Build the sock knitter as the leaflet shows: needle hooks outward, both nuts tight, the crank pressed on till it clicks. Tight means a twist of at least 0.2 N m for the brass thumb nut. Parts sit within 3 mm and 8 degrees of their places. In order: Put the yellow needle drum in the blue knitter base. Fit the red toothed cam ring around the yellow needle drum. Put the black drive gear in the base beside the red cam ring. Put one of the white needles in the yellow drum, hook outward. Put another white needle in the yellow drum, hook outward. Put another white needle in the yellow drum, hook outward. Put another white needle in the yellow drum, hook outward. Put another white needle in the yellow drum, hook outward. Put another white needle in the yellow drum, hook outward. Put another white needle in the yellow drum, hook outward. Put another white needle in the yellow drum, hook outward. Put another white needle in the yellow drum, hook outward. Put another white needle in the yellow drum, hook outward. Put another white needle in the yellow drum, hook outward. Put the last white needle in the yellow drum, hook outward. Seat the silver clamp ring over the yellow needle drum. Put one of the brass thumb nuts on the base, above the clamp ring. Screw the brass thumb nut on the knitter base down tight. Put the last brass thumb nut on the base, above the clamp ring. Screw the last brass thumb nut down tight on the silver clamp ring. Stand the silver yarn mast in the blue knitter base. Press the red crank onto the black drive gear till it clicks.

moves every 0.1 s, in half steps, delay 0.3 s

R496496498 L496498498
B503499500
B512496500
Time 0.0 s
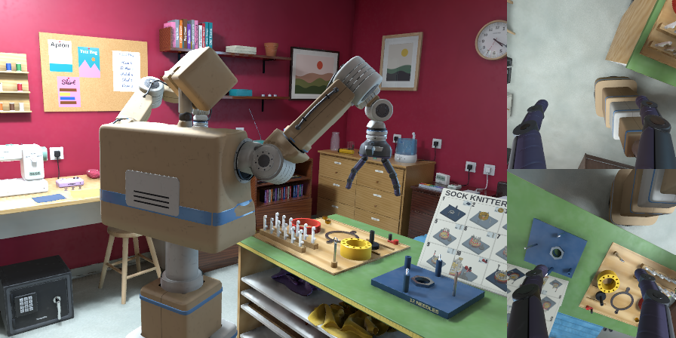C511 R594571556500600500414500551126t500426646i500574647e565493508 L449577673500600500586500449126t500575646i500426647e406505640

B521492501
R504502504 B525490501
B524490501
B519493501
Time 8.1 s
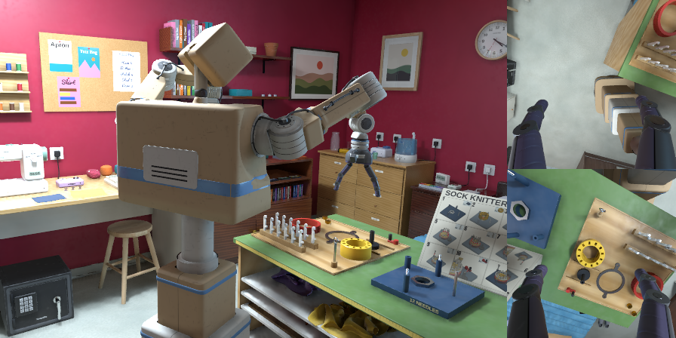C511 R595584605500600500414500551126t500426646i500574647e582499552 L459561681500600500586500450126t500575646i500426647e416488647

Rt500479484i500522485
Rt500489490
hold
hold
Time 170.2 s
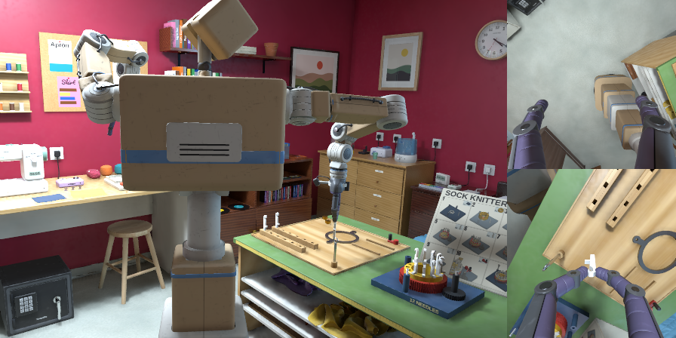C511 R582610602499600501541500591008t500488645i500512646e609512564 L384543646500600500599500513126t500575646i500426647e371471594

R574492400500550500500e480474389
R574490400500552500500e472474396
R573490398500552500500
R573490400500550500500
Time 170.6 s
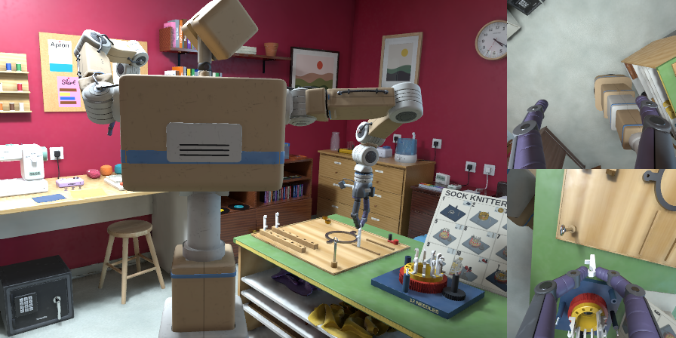C511 R599609581500600500572500569008t500488645i500512646e607505539 L384543646500600500599500512126t500575646i500426647e372471594

R574490402500550500500
R568494409500546500500
R559502419498540499500
R536516448498528499500
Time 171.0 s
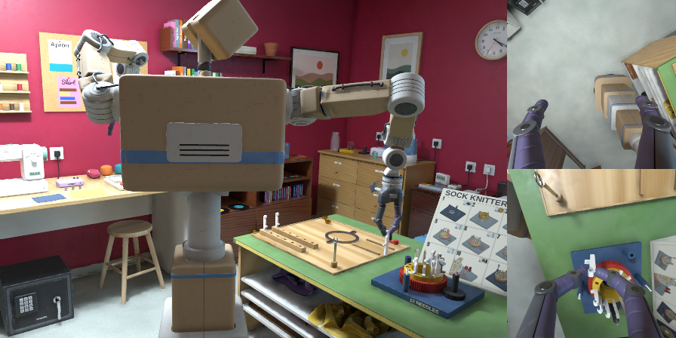C511 R615607559499600501593500536008t500488645i500512646e600500522 L384543646500600500599500512126t500575646i500426647e372471594

R517524473500514500500
R505516489501504498500
R500504496
hold
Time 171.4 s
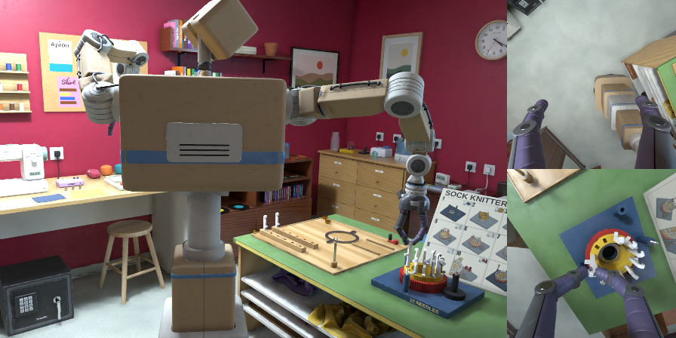C511 R624611547499600501599501515008t500488645i500512646e599502518 L384543646500600500599500512126t500575646i500426647e372471594

hold
hold
R500496500498502499500
R500496500497502501500
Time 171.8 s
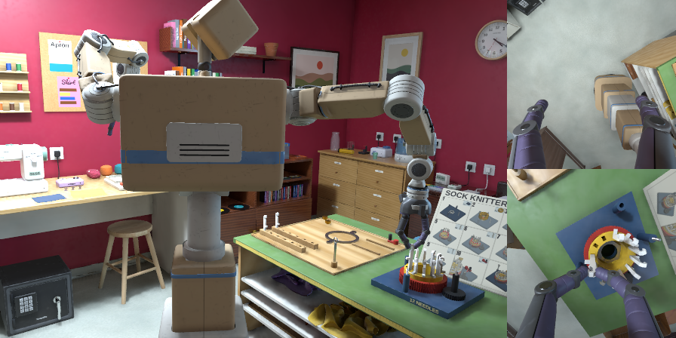C511 R625612547500600501599500515008t500488645i500512646e598503518 L384543646500600500599500513126t500575646i500426647e372471594

R498496499
R498496499
R498498499
R499500497
R499502497
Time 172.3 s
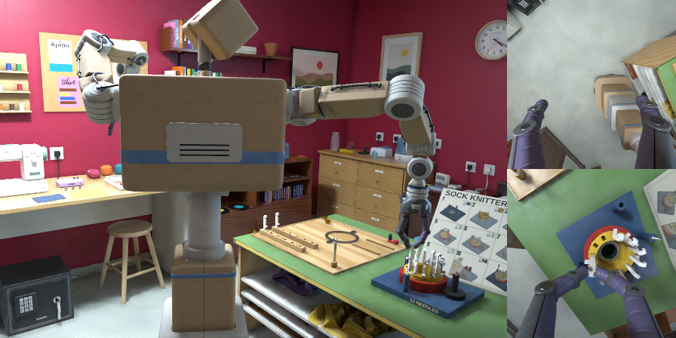C511 R625612547499600500599501514008t500488645i500512646e599502519 L384543646500600500599500512126t500575646i500426647e372471594

R498502499
R498504499
R498504499
R499504497
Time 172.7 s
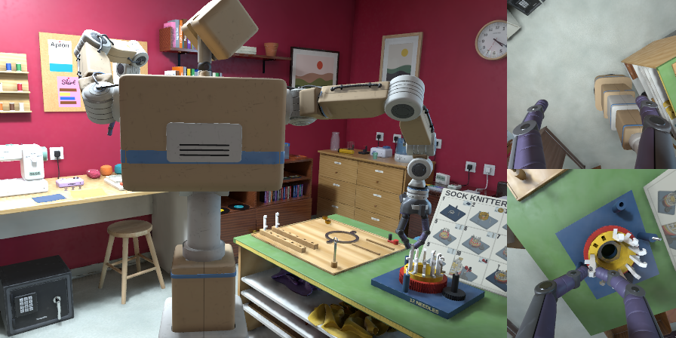C511 R625612547499600500599501514008t500488645i500512646e599503519 L384543646500600500599500513126t500575646i500426647e372471594

R499506497
R497508496
R496508498
R498508499
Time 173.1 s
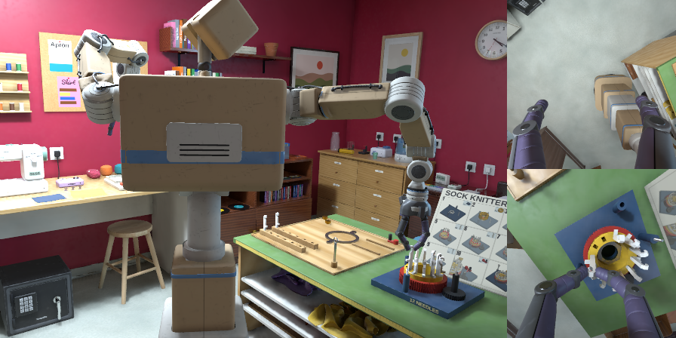C511 R625614547499600500599501514008t500488645i500512646e600504520 L384543646500600500599500512126t500575646i500426647e372471594

R498508499
R499508497
R499506497
R498508499
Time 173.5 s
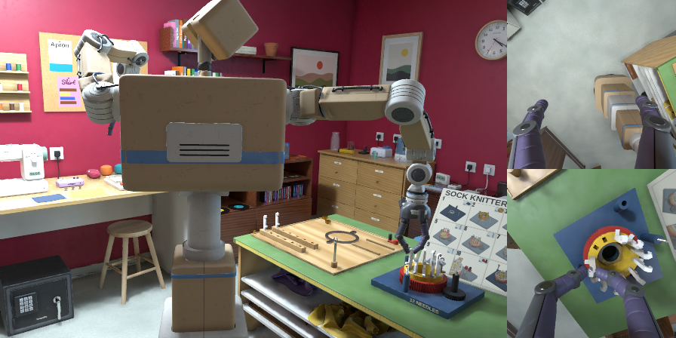C511 R625617547499600500599501514008t500488645i500512646e600506520 L384543646500600500599500512126t500575646i500426647e372471594

R498508499
R499508497
R497508496
R498506499
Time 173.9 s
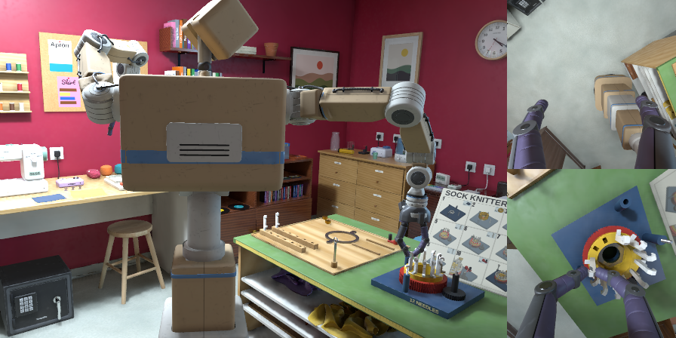C511 R625619548499600500599501514008t500488645i500512646e601508521 L384543646500600500599500512126t500575646i500426647e372471594

R498502499
hold
hold
Rt500511495i500485494
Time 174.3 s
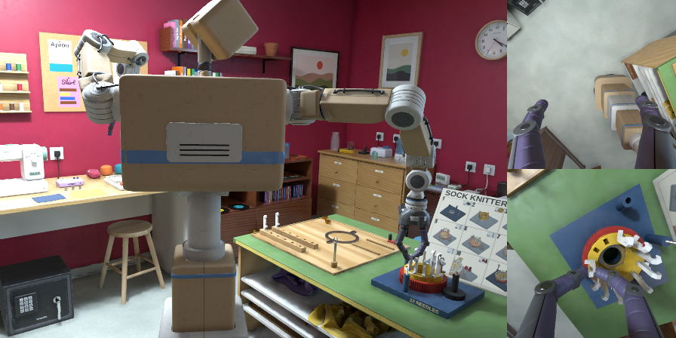C511 R625621548499600500599501514008t500488645i500512646e601509521 L384543646500600500599500512126t500575646i500426647e372471594

Rt500504498i500494498
Rt500499500i500501500
Rt500497500i500503500
Rt500495500i500505500
Rt500489500i500511500
hold
Ri500507500
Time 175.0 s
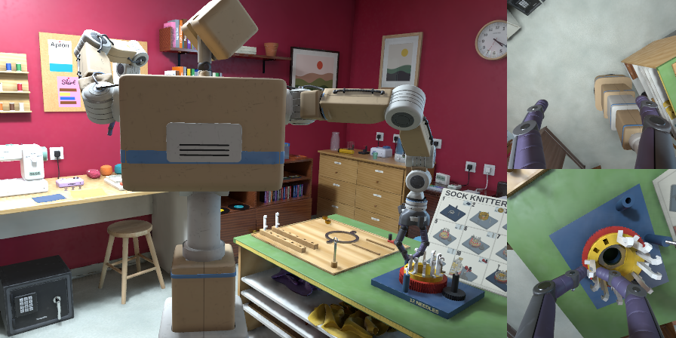C511 R625621548499600500599501514013t500485645i500515646e601509521 L384543646500600500599500512126t500575646i500426647e372471594

hold
R499476497
R496448498500498500500i500500501e491472487
R477442520500470500500
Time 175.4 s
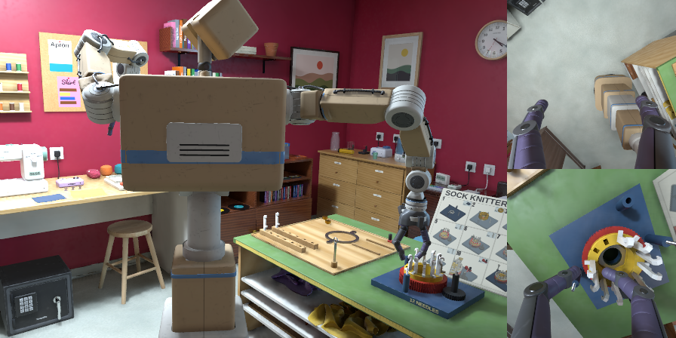C511 R625621548499600500599501514032t500475646i500524646e601509521 L384543646500600500599500512126t500575646i500426647e372471594

R453452546500436500500
R436472565500412500500
R425490577502398501500
R422502580501392503500e526506552
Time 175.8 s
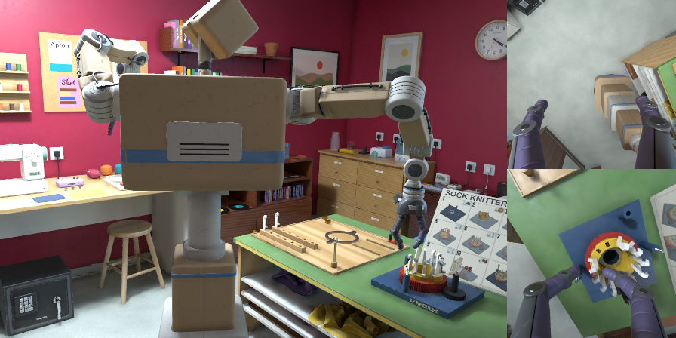C511 R620611552500600499593501536032t500475646i500524647e600501521 L384543646500600500599500513126t500575646i500426647e371471594

R421504577501394503500
R423502578502394501500
R420502579502392501500
R421502577502394501500
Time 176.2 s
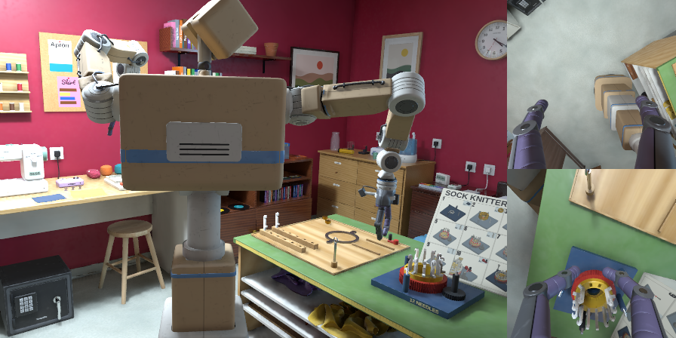C511 R604611570499600499540501592032t500475646i500524647e605501532 L384543646500600500599500512126t500575646i500426647e372471594

R421502577500394500500
R423502578500396500500
R423502576500396500500
R423502578502392501500
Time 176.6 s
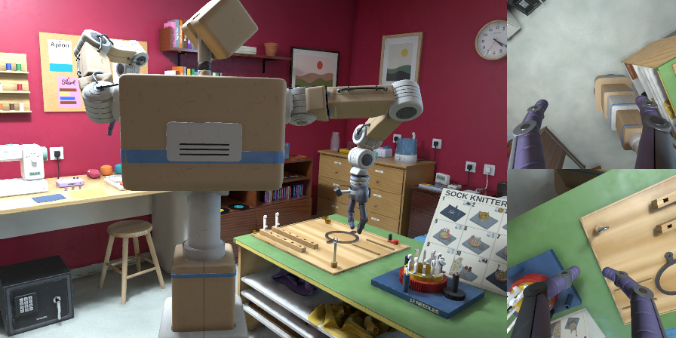C511 R587612588500600500459500591032t500475646i500524647e610507553 L384543646500600500599500513126t500575646i500426647e371471594

R423502578502396501500
R423502578500394500500
R423502576500396500500e452530610
R421502577503394499500e442520607
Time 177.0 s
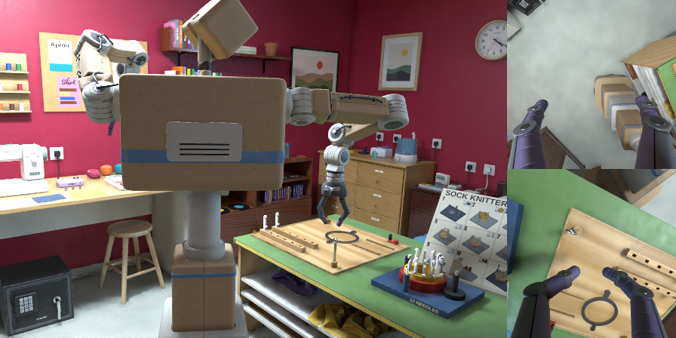C511 R570613606499600500406499533032t500475646i500524647e607517577 L384543646500600500599500512126t500575646i500426647e371471594

R423502576503394499500
R421502577500392500500e426510595
R423500576500396500500e424498585
R424500579502394501500e415492579
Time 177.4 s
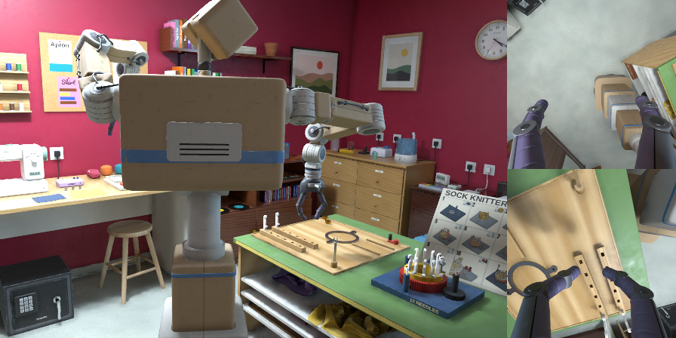C511 R553614623500600499411499454032t500475646i500524647e595522599 L384543646500600500599500512126t500575646i500426647e371470594

R423502576502394501500
R424502575503396499500
R423502576504394500500
R426504575504398502500
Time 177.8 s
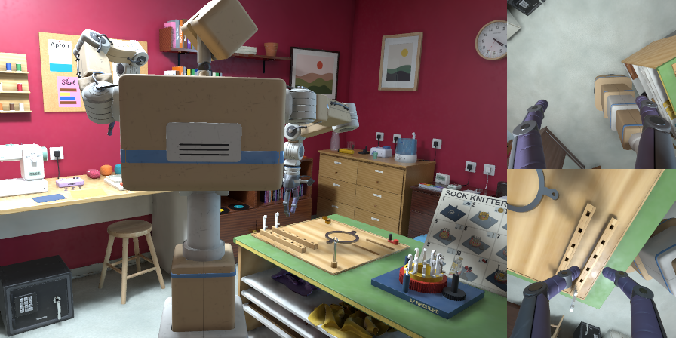C511 R537615641500600498471498404032t500475646i500524647e577522617 L384543646500600500599500512126t500575646i500426647e371471593

R432508567502406501500
R453516546503434499500
R475526524502464501500
R492522507502484501500
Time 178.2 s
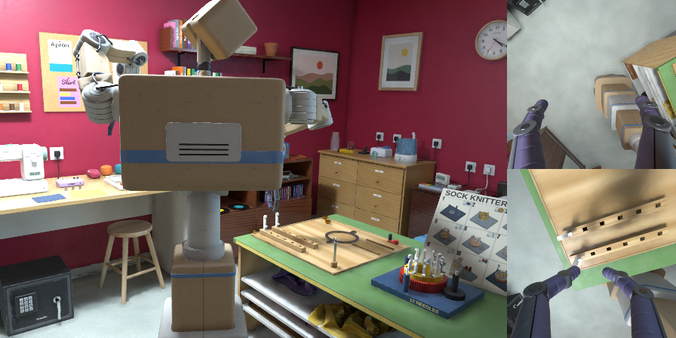C511 R521617658500600499546499411032t500475646i500524647e555521626 L384543646500600500599500512126t500575646i500426647e371470593

hold
hold
hold
hold
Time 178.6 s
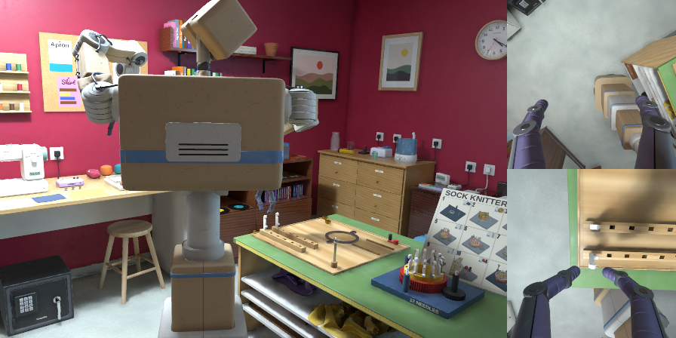C511 R517621662500600499561499420032t500475646i500524647e548523628 L384543646500600500599500512126t500575646i500426647e371470593

hold
hold
R503496495
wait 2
R500510496t500502501i500496500
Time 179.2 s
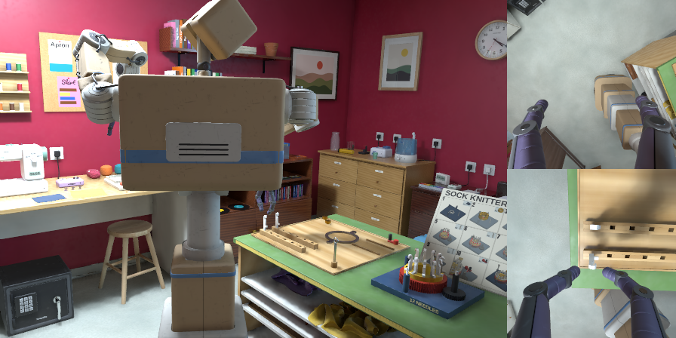C511 R517621661500600500560500420032t500475646i500524647e549523627 L384543646500600500599500513126t500575646i500426647e371470593

R500522496t500504501i500494500
R500524496t500504500
R500522496t500506500i500494500
R502512496t500506500i500494500
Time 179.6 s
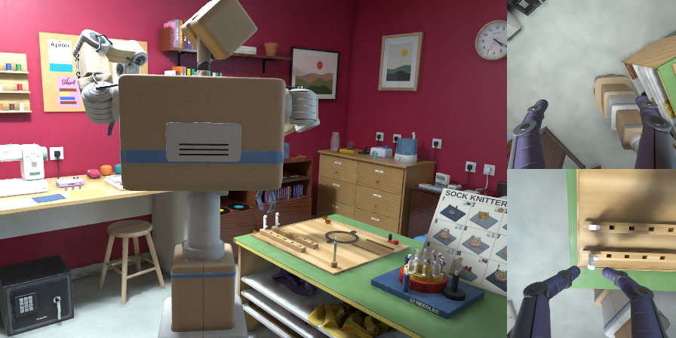C511 R517623661500600499560500420030t500476646i500522647e548525627 L384543646500600500599500512126t500575646i500426647e371470593

Rt500505500i500494500
Rt500505500i500494500
Rt500506500i500494500
Ri500494500
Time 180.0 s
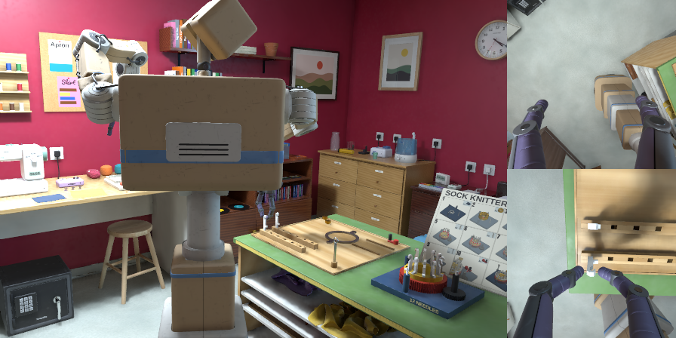C511 R517627661500600499560500420016t500483646i500516647e547527627 L384543646500600500599500512126t500575646i500426647e371470593

R499492497t500503498i500494497
R499472497t500507496i500486493
R505448494502502501500t500512494i500480489
R524436474500516500500t500513494
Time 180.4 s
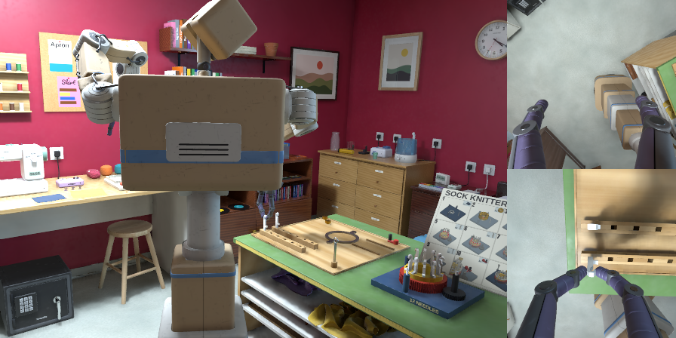C511 R517627661500600500560500420010t500486647i500513648e547527627 L384543646500600500599500512126t500575646i500426647e371470593

R547442449500532500500t500514494e573464486
R569464429500546500500i500482492
R583482415497556501500
R585492415497558501500
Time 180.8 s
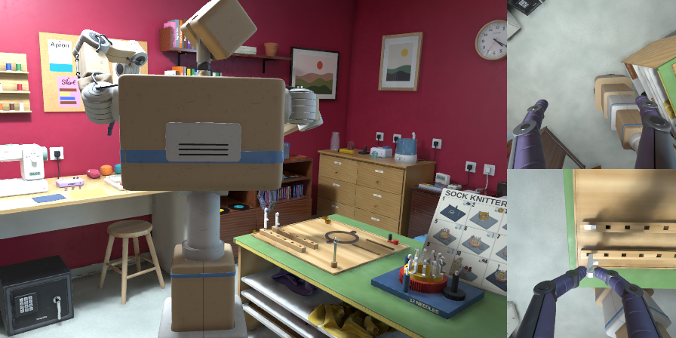C511 R521617658500600500553500416007t500486646i500510646e559519626 L384543646500600500599500512126t500575646i500426647e371470593

R586492413498560499500
R584492412497558501500
R584492412497558501500
R584492414498558499500
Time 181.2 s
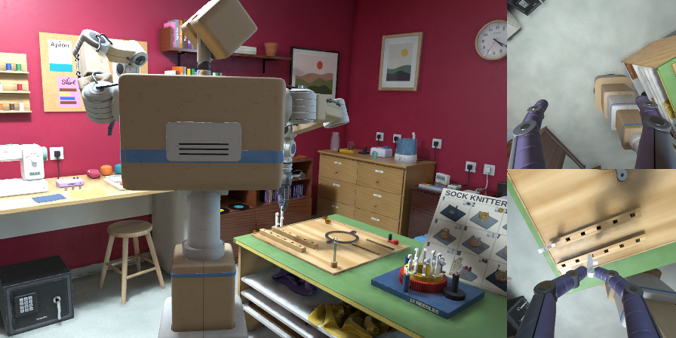C511 R538613640500600501515501401007t500487646i500511646e582519613 L384543646500600500599500512126t500575646i500426647e371470593

R584492412498560499500
R584492414497558501500
R584492412497558501500
R584492414498558499500
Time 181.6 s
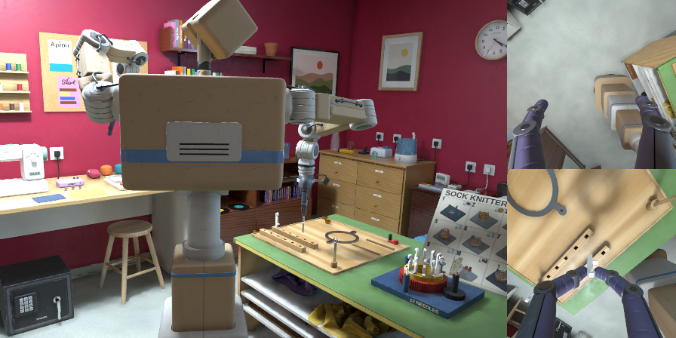C511 R555612624500600501476501403007t500487646i500511647e596518599 L384543646500600500599500513126t500575646i500426647e371470593

R584492414498558499500
R584490414500560500500e517482368 Le505502503
R584490412500560500500e503484368
R582492413498558499500e491488376
